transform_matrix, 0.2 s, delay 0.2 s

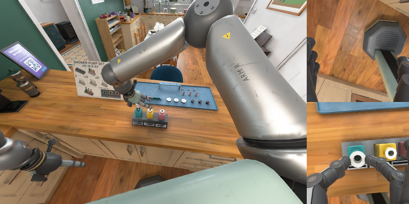R 558 -7 1113, 34 -18 -92, -34 -94 6, 20, tips 0 -20 145, 23 78 145, 0 18 146, -23 87 141. L 298 362 1038, 0 0 -100, 0 -100 0, 126, tips 0 76 145, 23 -74 147, 0 -74 147, -23 -74 147. Base. Camera 131 -14 1589, 65 -15 -75, -22 -98 0
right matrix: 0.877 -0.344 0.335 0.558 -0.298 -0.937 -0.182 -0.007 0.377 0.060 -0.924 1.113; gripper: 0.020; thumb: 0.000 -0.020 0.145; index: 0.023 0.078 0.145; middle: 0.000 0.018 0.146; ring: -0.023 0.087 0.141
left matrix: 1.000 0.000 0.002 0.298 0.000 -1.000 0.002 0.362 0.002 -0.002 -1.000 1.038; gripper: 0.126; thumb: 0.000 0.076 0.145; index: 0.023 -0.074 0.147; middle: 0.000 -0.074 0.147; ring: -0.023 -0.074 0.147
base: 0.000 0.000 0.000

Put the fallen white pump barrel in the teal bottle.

right matrix: 0.729 -0.518 0.447 0.557 -0.421 -0.855 -0.304 -0.005 0.539 0.034 -0.841 1.112; gripper: 0.006; thumb: 0.000 -0.014 0.142; middle: 0.000 0.009 0.143; ring: -0.023 0.089 0.141
left matrix: 1.000 0.000 0.001 0.299 0.000 -1.000 0.002 0.362 0.001 -0.002 -1.000 1.038
